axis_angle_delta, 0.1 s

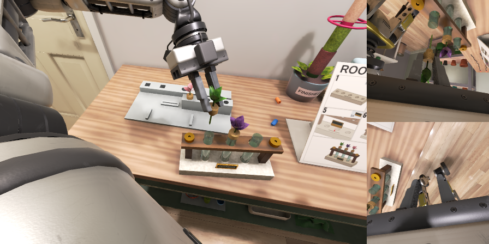R 370 -140 231, 0 0 -100, -33 -94 0, 36. L 336 169 243, -23 -64 -74, 94 -33 0, 20. Base. Head 40 49. Camera 100 50 480, 50 42 -76, 64 -77 0

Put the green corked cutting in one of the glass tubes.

right position: 0.0 0.0 0.0
left position: -0.5 -0.4 -1.0; rotation: 0.00 0.00 1.00 14.5; gripper: 1.9
